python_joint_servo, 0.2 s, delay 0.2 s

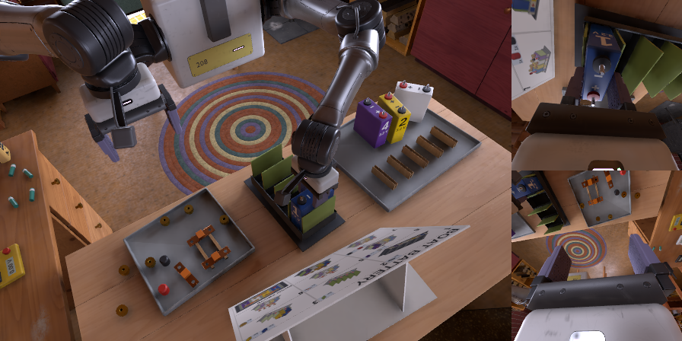R joints 142 39 -124 80 -53 99 -148, 525 -303 425, 0 0 -100, 0 -100 0, 94. L joints 100 4 -106 65 -74 81 -27, 607 -26 139, 0 0 -100, -100 -9 0, 40. Torso joints 479. Base. Camera 954 -295 799, -57 23 -79, 48 87 -10
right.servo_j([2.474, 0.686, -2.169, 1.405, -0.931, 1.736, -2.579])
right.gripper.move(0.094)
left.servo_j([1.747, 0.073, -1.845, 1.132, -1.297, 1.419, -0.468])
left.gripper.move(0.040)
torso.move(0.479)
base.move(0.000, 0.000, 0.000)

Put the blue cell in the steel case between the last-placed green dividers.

right.servo_j([2.474, 0.686, -2.169, 1.404, -0.931, 1.735, -2.579])
left.servo_j([1.726, 0.070, -1.853, 1.130, -1.312, 1.401, -0.466])
left.gripper.move(0.030)
